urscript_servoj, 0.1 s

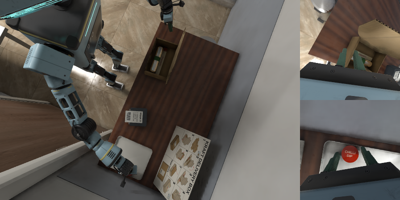R joints 59 52 -33 38 38 -63 57, 484 -744 28, 12 -43 -89, -96 -27 0, 66. L joints 43 34 -21 116 47 -98 52, 485 228 159, 36 -25 -90, 19 -93 33, 22. Torso joints 486. Base. Camera 504 -337 1127, -2 9 -100, 96 28 0
servoj([1.0236, 0.9079, -0.5825, 0.6600, 0.6672, -1.0920, 0.9949]) # right
rq_move(102) # right
servoj([0.7495, 0.5851, -0.3667, 2.0325, 0.8228, -1.7147, 0.9112]) # left
rq_move(205) # left
set_torso([0.486])
set_base([0.000, 0.000, 0.0000])

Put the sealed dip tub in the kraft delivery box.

servoj([1.0234, 0.9085, -0.5823, 0.6609, 0.6675, -1.0927, 0.9951]) # right
rq_move(111) # right
